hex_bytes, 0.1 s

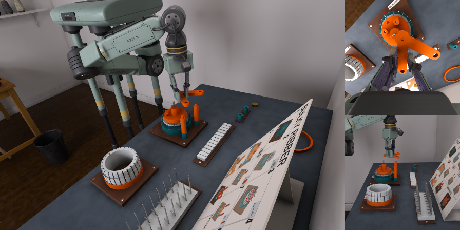R -6 341 635, 0 100 0, 95 0 30, 21. Base. Camera 516, -6 55 83, 99 11 0

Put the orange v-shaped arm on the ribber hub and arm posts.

8087CB83080C7F97D5EC8800800800
